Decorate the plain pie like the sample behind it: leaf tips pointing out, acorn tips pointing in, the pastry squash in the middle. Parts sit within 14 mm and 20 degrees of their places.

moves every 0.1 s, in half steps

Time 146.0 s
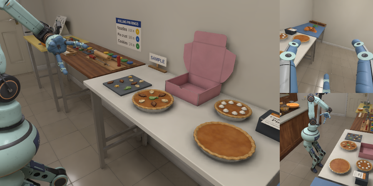C527 R425554455566522428425527439142t500418647i571541647m429541647e362489432

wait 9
R499502503501500502500t500501500i499500500m501500500
R500506519507496512500t500512500i490494500m510494500
R497512539514492527500
R494520561523486540500t500510499i491495499m509495499
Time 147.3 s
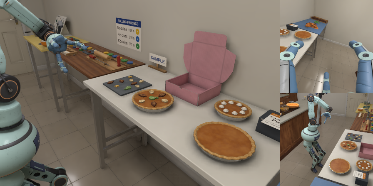C527 R425556459565531431424523439128t500428647i562536647m438536647e362489431

R492526581533480548500t500507499i491495499m509495499
R492530593542474552500t500506500i490495500m510495500
R492534600549470552500t500505500i490494500m510494500
R492536605555468546500t500506500i491495500m509495500
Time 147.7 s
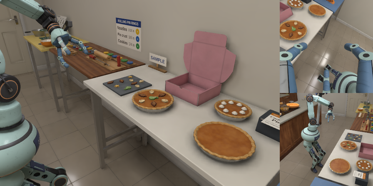C527 R423564479556571457429514431106t500436647i552530647m448530647e360489428

R492536605557468538500t500507500i496497500m504497500
R492536600560468527500t500508500i497498500m503498500
R490536597562470519500t500499500i497498500m503498500
R490534589560472511500t500506501i485492499m515492499
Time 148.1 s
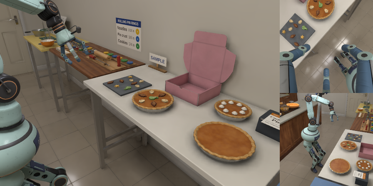C527 R420573502542591503440530425093t500443647i546527647m454527647e356489425

R492532581556476504500t500503500i499500500m501500500
R494528569550482498500t500502500i501500500m499500500
R493526560544488495500t500502499i507504500m493504500
R494520545534492494500
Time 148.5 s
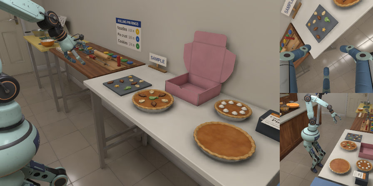C527 R419579519539583541450556434087t500446647i543525647m457525647e354489424

R494516534523494496500i502501500m498501500
R497510518513496499500
hold
hold
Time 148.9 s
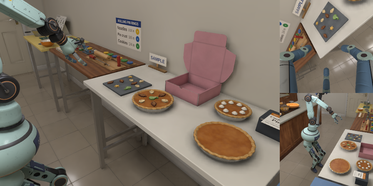C527 R419580524539577551453564439089t500448646i545526646m455526646e354489426

hold
hold
B503497502
B509493504
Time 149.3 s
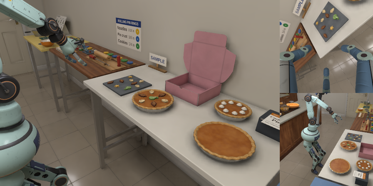C527 R419580524539577551453564439089t500448646i545526646m455526646e355489426

B517487508
B524482511
R504502500 B529477514
B534474516
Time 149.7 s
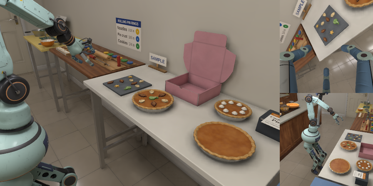C527 R428581523537577552455564438089t500448646i545526646m455526646e367489423

B539471518
B543468520
B545466521
B546464522
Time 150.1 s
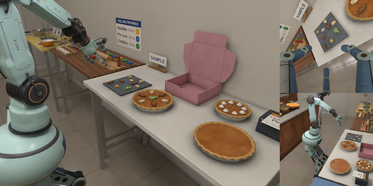C527 R448581522534577554459564435089t500448646i545526646m455526646e390489419

B546464523
B546465523
B545466521
B543467520
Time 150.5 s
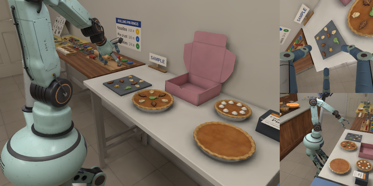C527 R464581523530577556463564432089t500448646i545526646m455526646e416489416

B540470519
B536473517
B530477514
B524481512
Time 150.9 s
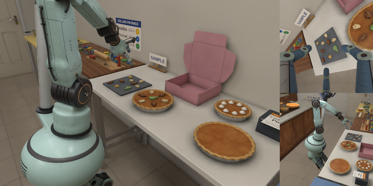C527 R481581524527577558467564430089t500448646i545526646m455526646e437489415

B518486509
B512491506
hold
hold
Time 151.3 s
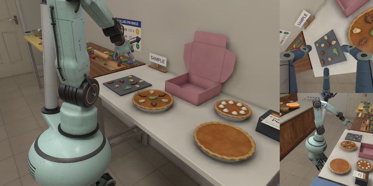C527 R485581525526577558468564430089t500448646i545526646m455526646e444489415

hold
hold
hold
hold
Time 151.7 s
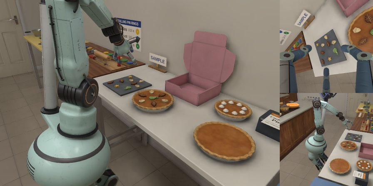C527 R484581525526577558468564430089t500448646i545526646m455526646e444489415

hold
R488512514498504504500t500505500i496498500m504498500
R473528530494510510500t500512496i489494496m511494496
R458546550492518521500t500512495i489494495m511494495
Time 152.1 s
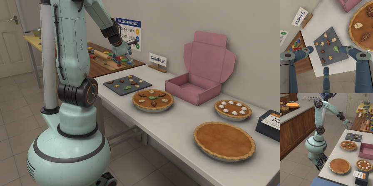C527 R482584527526579556463561430079t500453645i541524646m459524646e447489419

R444558566488528530500t500511492i490494492m510494492
R434570576480540537500t500510490i490494489m510494489
R429574581477548539500t500504495i496498494m504498494
R428576582472554540500t500501498i497498495m503498495
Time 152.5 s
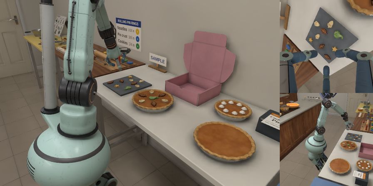C527 R468598542518591538432539438050t500467635i528516635m472516635e453491446

R428576582471558538500i498499498m502499498
R433580579471556533500t500500499
R439584571471550526500t500502497
R455584554476540519500t500503499i498499499m502499499
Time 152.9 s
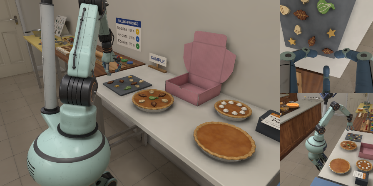C527 R451619559505600508405507471047t500467634i527515633m473515633e452504478

R469580537482532513500t500503500i495497498m505497498
R483562519491520508500t500501500i499499500m501500500
R493542509496510505500t500502498i498499499m502499499
R499522503t500501499i503501501m498501501
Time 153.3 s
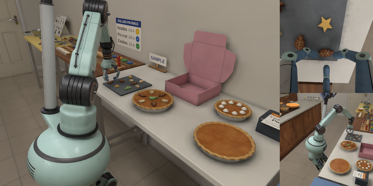C527 R448630563500600500401500484042t500469633i524514632m476514632e451515491

R501508502500502500500
Ri502501501m498501501
hold
hold
R501502497
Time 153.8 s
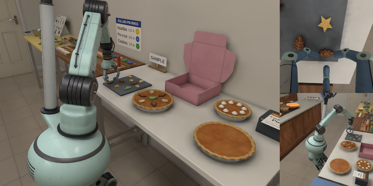C527 R448631563500600500401500485044t500470633i526515633m474515633e451516492

R502506496
R504508495
R504508495
R501510497
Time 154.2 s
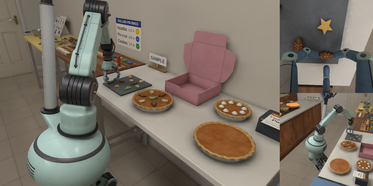C527 R448633562500600500401500485044t500470633i526515633m474515633e452516492

R500512500
R500512500
R500510500
R500510500
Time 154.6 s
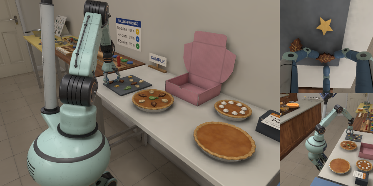C527 R448635562500600500401500485044t500470633i526515633m474515633e452517493

R500510500
R500508500
R500508500
R500508500
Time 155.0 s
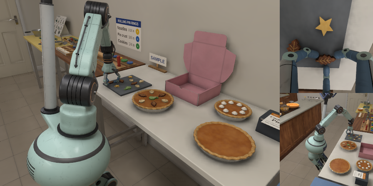C527 R448637562500600500401500485044t500470633i526515632m474515633e452518494

R500500500
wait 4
Ri501501501
Rt500509500i494497501m506496500
Rt500513500i490494500m510494500
Rt500505500i494497500m505497500
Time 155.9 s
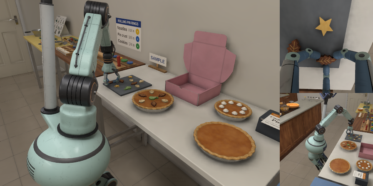C527 R448637562500600500401500485033t500477633i522513633m478513633e452517494

Rt500500498i498499498m503499498
Rt500500497i497499497m504498496
R500502500i498499498m503498497
hold
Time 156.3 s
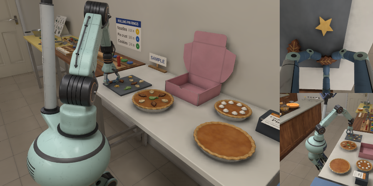C527 R448637562500600500401500485031t500477631i521511632m479512632e452518494

Rt500501500
R500502500i498500499
Rm502499499
hold
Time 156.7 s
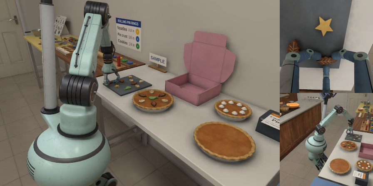C527 R448637562500600500401500485031t500477632i521511631m479512632e452518494

hold
R500500500
R500496500
R500490500
R500482500
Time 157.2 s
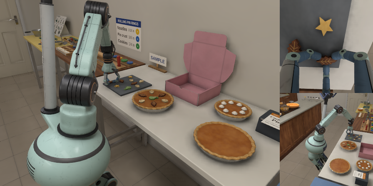C527 R448637562500600500401500485031t500477632i520512631m479512632e452517493

R500478500
R500484500t500502500i497499499m503498499
hold
hold
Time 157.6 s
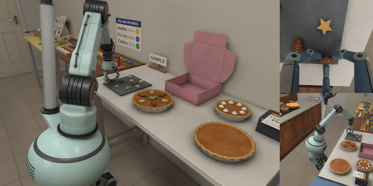C527 R448633562500600500401500485030t500478632i520512631m479511632e452516492

hold
R505480492500502500500
R513462483500504500500
R535458456500508500500
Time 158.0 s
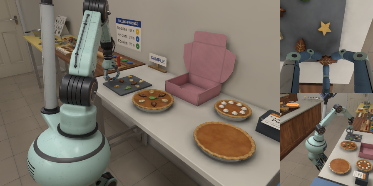C527 R450629560500600500401500486030t500478632i520511631m479511632e452513489

R554464431500512500500
R571476412500516500500i498499500
R578488403498518501500
R579498402498518501500
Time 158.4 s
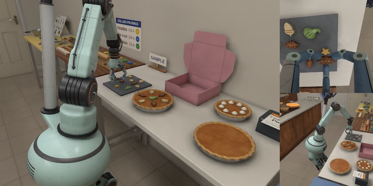C527 R464623543500600501400500497029t500478632i520511632m479511632e458504475

R579502402498520501500i498499499
R582502398499522498500
R582500398499524498500
R579500402497526499500
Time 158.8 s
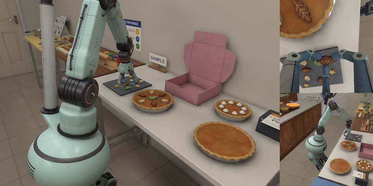C527 R481623522499600501401499513029t500478632i520511632m479511632e462498461

R581500401497526499500
R581500401499526498500t500502499
R581500401499526498500
R582502398497528499500
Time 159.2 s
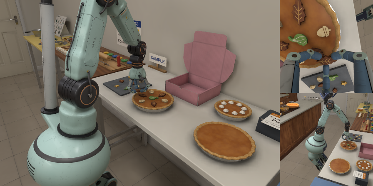C527 R499623500499600501405499532029t500478632i520511632m479511632e464495451

R583502400497528499500
R582500403497528499500
R582500403499528498500
R583500400498526497500
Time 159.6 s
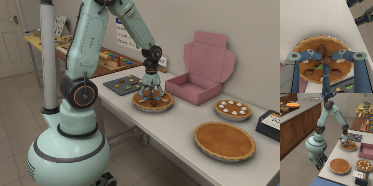C527 R516623479499600501414498552029t500478632i520511632m479511632e467494446

R581500401496526498500
R582500403497526499500
R584500402497526499500
R585500401497524499500
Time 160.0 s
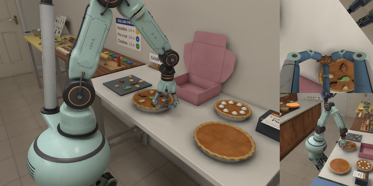C527 R532623460499600501424499565029t500478632i520511632m479511632e475496443

R583500400499524498500m503498499
R583500400499522498500
R584500399497520499500
R584502402497520499500
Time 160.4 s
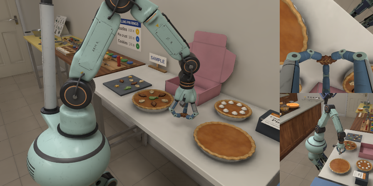C527 R551623436500600501438499578029t500478632i520511632m479511632e486501437

R581504406497518499500
R570510417499514498500
R556516434499510498500
R541522455499506498500
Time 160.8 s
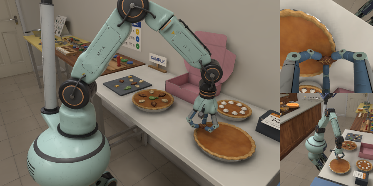C527 R566625418500600501447499585029t500478632i520511632m479511632e497508430

R524524474499504498500
R510516489
hold
hold
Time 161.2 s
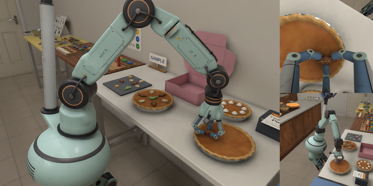C527 R569629414500600501448500586029t500478632i520511632m480511632e501511428

hold
R501504509498500501500
R501510518
R500516516t500502499i497499498m504499498
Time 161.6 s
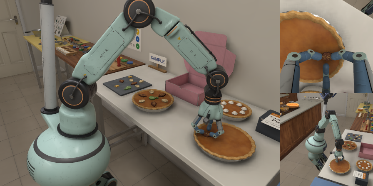C527 R569630416500600500448500586026t500479631i519510631m482510631e501511429

R501518509i497499499m503499499
Rt500499500i500500501m500501500
Rt500494502i505503502m495503502
Rt500492503i508504503m493504502
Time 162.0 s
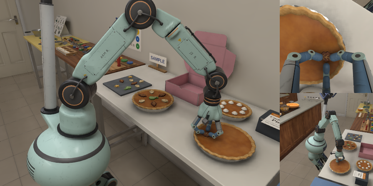C527 R569631417500600500448500586023t500480630i516509630m482510631e502512430

Rt500492503i508505503m494504502
Rt500493503i508505503
Rt500493503i507504504
Ri507504503
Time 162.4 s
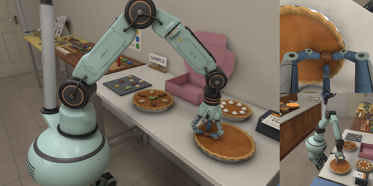C527 R569631417500600500448500586037t500474631i522513631m477514633e502512430

Rt500495503i506504504
hold
Ri505503504
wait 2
Rt500498502
Ri504502504
Rt500499502
hold
R498504501i504502504
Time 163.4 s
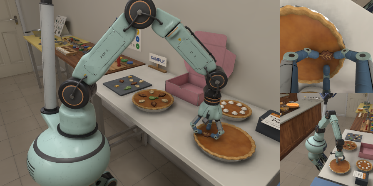C527 R569631417500600500448500586040t500471633i524514632m477514633e502512430

R493490509
R485478525i505502504m499500500
R466476557500502500500t500500499i501500500
R450482585500504500500t500501498i498499497
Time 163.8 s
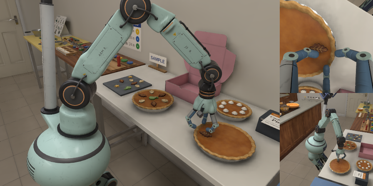C527 R566627423500600500449500586044t500470634i528516636m476514633e498508433

R440490603500504500500i497498497
R436496608502506499500t500501499
R435500610503506501500
R435502610501506502500
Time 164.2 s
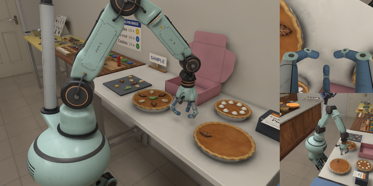C527 R552626446500600499452501588041t500471632i526514633m476514633e488503441

R438500611501508502500
R438500611503508501500i499500500
R436500612503508501500
R435500610503508501500
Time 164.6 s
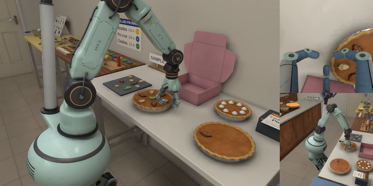C527 R538626470501600499458501591041t500471632i525514633m476514633e480500448

R438500611503508501500
R438500611504508502500
R438500611502508503500
R436500612501508502500
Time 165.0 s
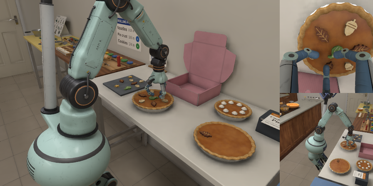C527 R525626494500600499463501593041t500471632i525514633m476514633e476500455

R436502612503508501500
R438500611503508501500
R438500611503508501500
R438500611503506501500
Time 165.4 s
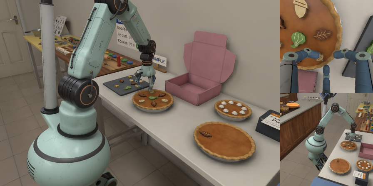C527 R509626521501600499469501595041t500471632i525514633m476514633e473503465

R438504611501506502500
R442510606502506503500
R451520589
R463526568503502501500
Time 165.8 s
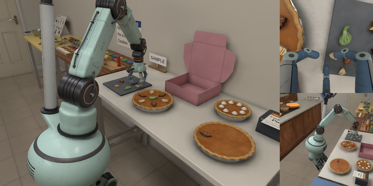C527 R498628540500600499472501596041t500471632i525514633m476514633e471509477

R479530540
R491530519
R497518506
hold
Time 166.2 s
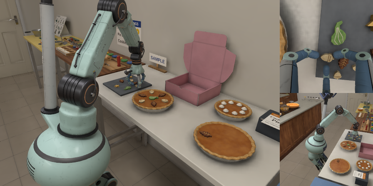C527 R495634546500600500473500596041t500471632i525514633m476514633e471513482

hold
R500504504500502500500
R501510509
R501512506
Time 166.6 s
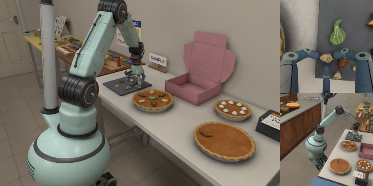C527 R495635546500600500474500596041t500471632i525514633m476514633e471514483

R501512502t500506500i494497500m505497500
R500510500t500512500i489494500m511494500
Rt500511500
R500502500t500500499i498499498m502499498
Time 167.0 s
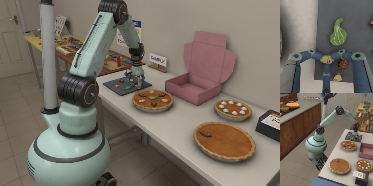C527 R495636547500600500474500596027t500479634i519511634m482511634e472515484

Rt500499497i497498496m502498496
R500504500
Rt500501499i498499498m502499498
Rt500501500
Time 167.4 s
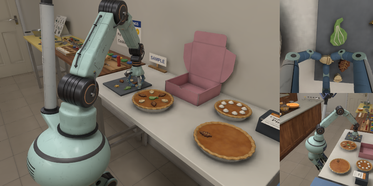C527 R495637547500600500474500596027t500477631i518510631m481510631e472515484

R500500500
hold
hold
R500496500
R500492500
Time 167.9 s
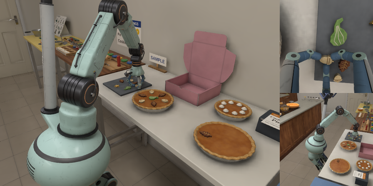C527 R495637547500600500474500596027t500477631i518510631m481510631e472515484

R500482500t500503500i497499500m503498500
R499476498
R499484498m503498499
Rt500502499i497499499
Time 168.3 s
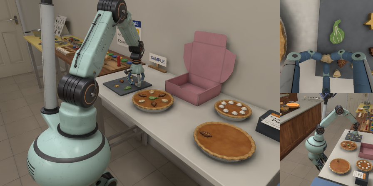C527 R495633546500600500474500596025t500479632i517510632m482510632e471513482

R501500502t500502499i496498498m504498498
hold
R502496499
R505480492500502500500
